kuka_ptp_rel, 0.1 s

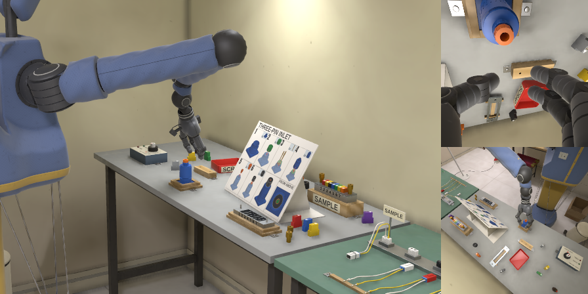R joints 110 43 -119 124 -53 -19 88, 742 -141 137, 43 19 -88, 15 95 27, 40, tips 0 -32 177, 15 31 178, -15 30 178. Torso joints 649. Camera -1013 -2245 859, 65 72 -25, 75 -66 1

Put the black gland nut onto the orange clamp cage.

PTP_REL {A1 -0.41, A2 -1.21, A3 -0.10, A4 -3.91, A5 0.27, A6 2.40, A7 -3.83}
